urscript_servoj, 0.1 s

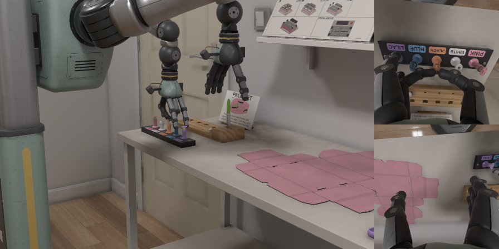R joints 118 46 -107 119 -84 18 70, 463 -225 208, 0 0 -100, -1 100 0, 126, tips 0 -75 145, 23 74 147, 0 74 147, -23 74 147. L joints 100 24 -112 112 -71 4 86, 450 91 66, -2 0 -100, 1 100 0, 4, tips 0 12 129, 23 -78 145, 0 -9 130, -23 -78 145. Torso joints 688. Base. Camera -445 -1340 448, 55 80 -23, 83 -56 -1
servoj([2.0521, 0.8094, -1.8696, 2.0730, -1.4620, 0.3108, 1.2263]) # right
rq_move(0) # right
set_thumb([0.000, -0.075, 0.145]) # right
set_index([0.023, 0.074, 0.147]) # right
set_middle([0.000, 0.074, 0.147]) # right
set_ring([-0.023, 0.074, 0.147]) # right
servoj([1.7534, 0.4204, -1.9530, 1.9496, -1.2311, 0.0644, 1.4944]) # left
rq_move(248) # left
set_thumb([0.000, 0.012, 0.129]) # left
set_index([0.023, -0.078, 0.145]) # left
set_middle([0.000, -0.009, 0.130]) # left
set_ring([-0.023, -0.078, 0.145]) # left
set_torso([0.688])
set_base([0.000, 0.000, 0.0000])

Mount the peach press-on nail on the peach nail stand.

servoj([1.7464, 0.4194, -1.9567, 1.9462, -1.2270, 0.0564, 1.4909]) # left
rq_move(254) # left
set_thumb([0.000, 0.008, 0.126]) # left
set_middle([0.000, -0.003, 0.127]) # left
set_base([0.000, 0.000, 0.0001])
